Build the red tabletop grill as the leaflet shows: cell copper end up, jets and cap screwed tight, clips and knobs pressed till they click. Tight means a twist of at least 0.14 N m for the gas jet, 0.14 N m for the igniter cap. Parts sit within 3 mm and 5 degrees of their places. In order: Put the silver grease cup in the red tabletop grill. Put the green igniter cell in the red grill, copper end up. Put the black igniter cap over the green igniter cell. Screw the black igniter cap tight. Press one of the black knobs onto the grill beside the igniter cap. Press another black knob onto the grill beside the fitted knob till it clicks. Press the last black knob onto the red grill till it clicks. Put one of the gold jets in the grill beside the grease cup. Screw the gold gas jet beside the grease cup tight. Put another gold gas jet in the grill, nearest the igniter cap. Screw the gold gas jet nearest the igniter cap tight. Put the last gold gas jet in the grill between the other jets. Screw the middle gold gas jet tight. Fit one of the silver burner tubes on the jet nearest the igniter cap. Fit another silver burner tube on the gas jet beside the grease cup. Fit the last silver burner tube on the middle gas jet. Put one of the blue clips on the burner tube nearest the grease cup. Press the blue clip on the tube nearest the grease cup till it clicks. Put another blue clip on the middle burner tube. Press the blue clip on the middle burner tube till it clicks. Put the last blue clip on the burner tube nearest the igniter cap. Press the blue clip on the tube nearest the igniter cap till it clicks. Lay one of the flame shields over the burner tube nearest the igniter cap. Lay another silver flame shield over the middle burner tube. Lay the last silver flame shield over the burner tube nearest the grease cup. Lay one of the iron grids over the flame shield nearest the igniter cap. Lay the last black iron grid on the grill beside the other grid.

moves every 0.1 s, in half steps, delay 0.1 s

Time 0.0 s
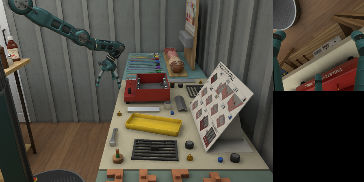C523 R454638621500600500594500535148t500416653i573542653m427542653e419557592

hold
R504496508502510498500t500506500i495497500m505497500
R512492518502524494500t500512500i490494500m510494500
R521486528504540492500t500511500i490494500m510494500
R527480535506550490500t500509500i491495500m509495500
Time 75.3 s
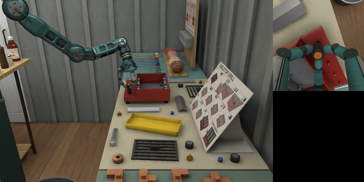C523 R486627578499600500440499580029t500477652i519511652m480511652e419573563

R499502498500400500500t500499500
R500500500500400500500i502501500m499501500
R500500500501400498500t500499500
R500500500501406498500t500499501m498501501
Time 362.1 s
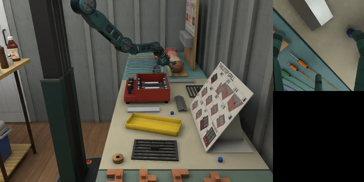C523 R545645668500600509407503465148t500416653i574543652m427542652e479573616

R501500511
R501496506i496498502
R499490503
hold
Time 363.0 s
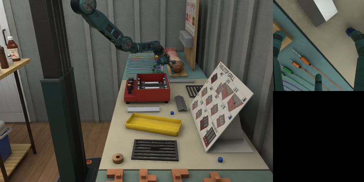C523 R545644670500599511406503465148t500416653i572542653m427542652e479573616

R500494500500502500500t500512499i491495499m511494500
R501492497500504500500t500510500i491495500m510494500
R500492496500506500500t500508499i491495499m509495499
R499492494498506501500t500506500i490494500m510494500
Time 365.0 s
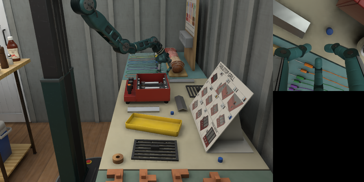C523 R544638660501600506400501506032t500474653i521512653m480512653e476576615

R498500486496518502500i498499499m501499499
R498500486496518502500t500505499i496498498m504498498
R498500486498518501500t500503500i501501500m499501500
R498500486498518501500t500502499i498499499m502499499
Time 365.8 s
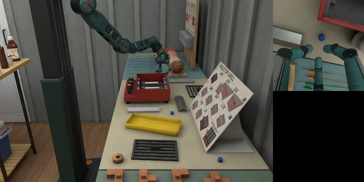C523 R543639654501600502406500533028t500477653i519511653m481511653e476576615

R497500488498516501500
R498500490498514501500
R499498489498512501500
R500498491498512501500
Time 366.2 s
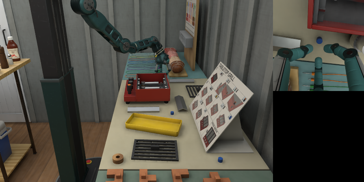C523 R542639652500600501409500542028t500477653i519511652m481511653e477575615

R498500492498512501500
R498500492498510501500
R498500492498508501500
R499500494500506500500
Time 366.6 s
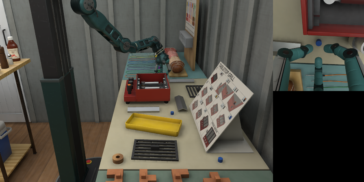C523 R542639650500600500413500549028t500477653i519511652m481511653e477575616

R498500496500506500500
hold
R499500498
hold
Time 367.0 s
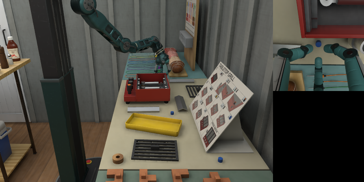C523 R542639649500600500414500552028t500477653i519511652m481511653e477575616

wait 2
R500522500
R500542500
R501546502
R501534502
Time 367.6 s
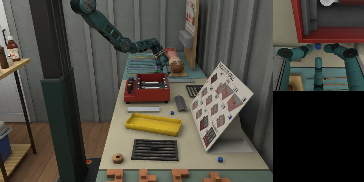C523 R542643649500600500414500552028t500477653i519511652m481511653e478574616

R500524500
R500516500
R500508500
hold
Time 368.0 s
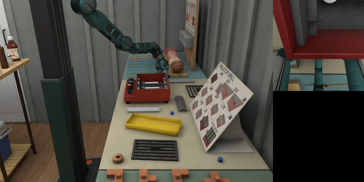C523 R542649649500600500414500552028t500477653i519511652m481511653e479572617

hold
Rt500503500i498499500m503498500
Rt500506500i496498500m505497500
hold
Rt500506500i496498500m505497500
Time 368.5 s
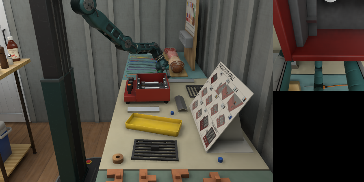C523 R542649649500600500414500552022t500481653i517510652m484509653e479572617

Rt500506500i496497500m505497500
Rt500506500i496497500m505497500
Rt500502499i498499499m503498499
Rt500504497i494497497m507496496
Rt500508495i490494494m511494493
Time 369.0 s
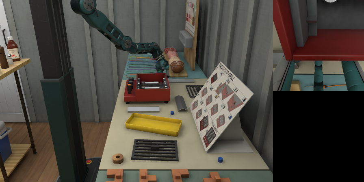C523 R542649649500600500414500552015t500485653i515509653m487507654e479572617

Rt500510495i488493493m512493492
R500496500t500509496
R500480500m511494494
R500460500
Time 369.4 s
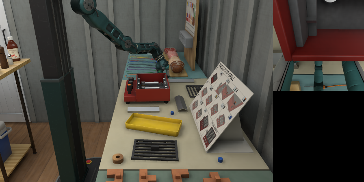C523 R542649649500600500414500552013t500486652i514508652m488507652e479572617

R500448500
R500448500
R499466498
hold
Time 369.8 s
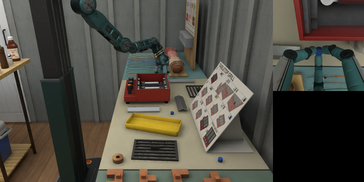C523 R542639649500600500414500552013t500486652i514508652m488507652e477575616

hold
hold
hold
hold
R501468506499510498500
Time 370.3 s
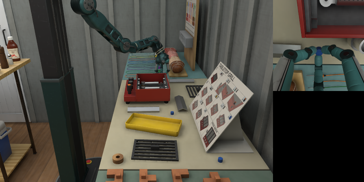C523 R542638649500600500414500552013t500486652i514508652m488507652e477575615

R500436504500518496500
R499412483502528495500
R495410452501534497500
R494426419501538497500
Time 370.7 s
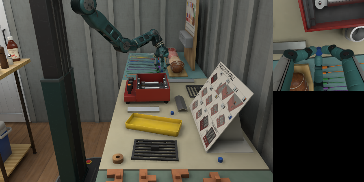C523 R542624647503600501423502564013t500486652i514508652m488507652e477575616

R490454397499540498500
R484500397500542500500
R482538414499540503500
R487562449499526503500
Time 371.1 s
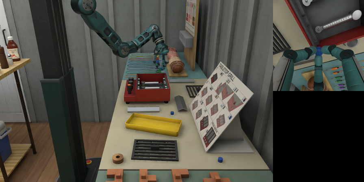C523 R539620626504600500448502585013t500486652i514508652m488507652e475581606

R493566481499512503500
R498558496
R500544500
R500524500
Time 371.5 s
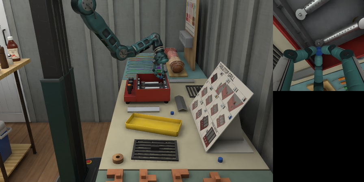C523 R538632624503600500452502588013t500486652i514508652m488507652e473583604

hold
hold
hold
R499504498499500498500
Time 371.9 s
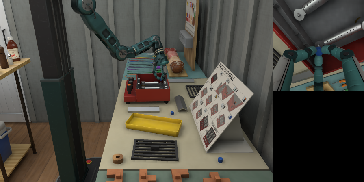C523 R538633624503600500452502588013t500486652i514508652m488507652e473583604

R498508496
R499512498
R499512498
R500512500
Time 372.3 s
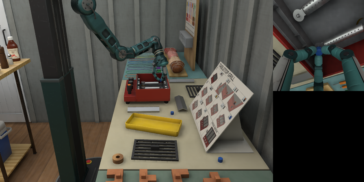C523 R538635623504600499452502588013t500486652i514508652m488507652e472584603

R500512500
hold
hold
hold
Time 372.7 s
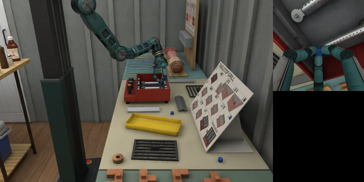C523 R538636623504600499452502588013t500486652i514508652m488507652e472584603

Rt500504498i494496497m505497497
Rt500501500i499500500m501500500
Rt500499500i501500500m499500500
Rt500498500i501501500m499501500
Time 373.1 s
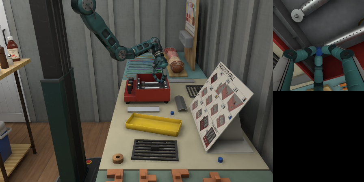C523 R538636623504600499452502588015t500485653i515508653m487507653e472584603

Rt500498499i502501499m498501499
Rt500498500i502501500m498501500
Ri502501500m497502500
Rt500499500i502501500
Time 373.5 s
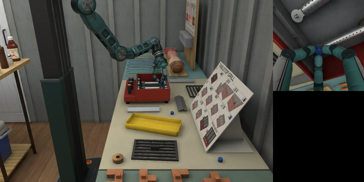C523 R538636623504600499452502588017t500483652i516509652m487508652e472584603

R502498499m496502501
R503490501i502501501
R503486501
R503486501i499499500m497502501
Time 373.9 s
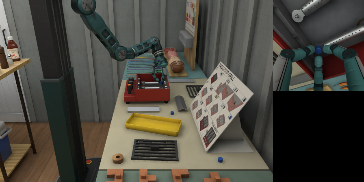C523 R538635623504600499452502588021t500482652i518510652m485509652e472584603

hold
R500496500
hold
Rm499501500
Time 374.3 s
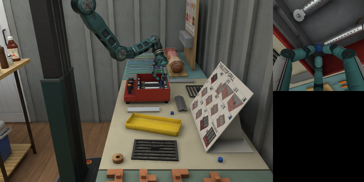C523 R538634623504600500452502588021t500482652i517510652m483510653e472584603

hold
Rt500505500i496498500m504498500
hold
Rt500505500m504498500
Rt500505500i496498500m505497500
Rt500505500i496498500m505497500
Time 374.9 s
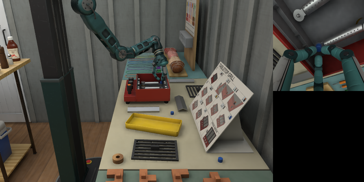C523 R538634623504600499452502588012t500487652i513508652m487508653e472584603

Rt500505500i496498500m505497500
Rt500505500i496498500m505497500
Rt500504500i496498500m505497500
R500504500i496498500m505497499
